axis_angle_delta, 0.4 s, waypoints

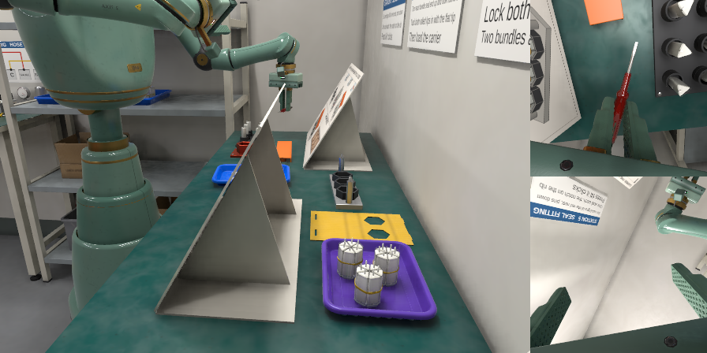R 526 -65 410, 23 97 2, -78 20 -59, 110. L 476 380 116, -1 0 -100, -100 7 1, 12. Base. Camera 976 -961 360, -38 86 -33, 92 39 -1

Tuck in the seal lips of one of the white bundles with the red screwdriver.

right position: 0.0 0.0 0.0
left position: 0.0 0.0 0.0; gripper: 0.0
base: 0.3 -1.6 1.8
